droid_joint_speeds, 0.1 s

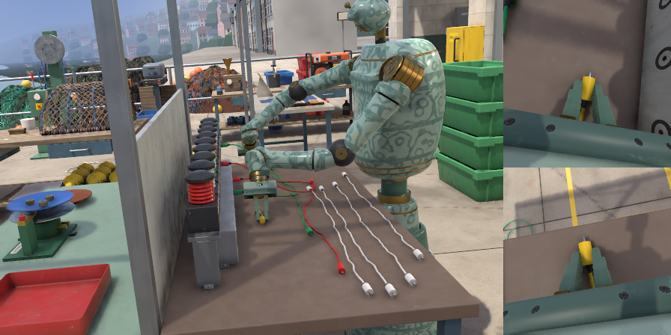R joints 78 37 -119 47 -132 73 -84, 542 -525 17, 3 -57 -82, -100 -5 0, 16. L joints 40 -2 -18 59 18 -124 144, 536 266 21, 2 57 -82, 100 -3 1, 16. Torso joints 388. Base. Camera 607 1796 593, -3 -97 -25, -100 5 -7

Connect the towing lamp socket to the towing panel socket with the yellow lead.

[0.33, 0.35, -0.13, 0.75, -0.27, -0.08, -0.01, 1.00, -0.09, 0.08, -0.14, 0.52, 0.23, -0.27, -0.29, 1.00, -0.002, 0.000, 0.000, 0.00]
